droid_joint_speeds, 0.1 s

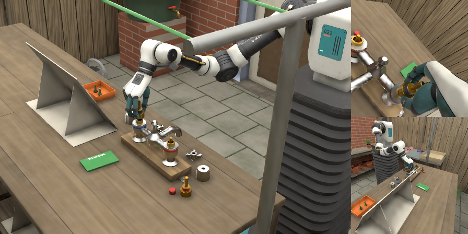R joints 34 33 84 40 -82 -13, 569 -421 141, 0 0 -100, 98 20 0, 28, tips 15 26 124, 24 69 125, 6 69 125, -10 43 56, -22 42 51. Torso joints 400. Base. Camera 1464 645 949, -61 -60 -51, -71 70 2

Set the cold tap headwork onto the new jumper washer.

[-0.04, -0.02, -0.04, -0.01, 0.07, -0.03, 0.86, 0.000, 0.000, 0.000, 0.000, 0.000, 0.000, 0.000, 0.000, 0.000, 0.000, 0.000, 0.000, 0.000, 0.000, 0.000, 0.000, 0.000, 0.000, 0.00]
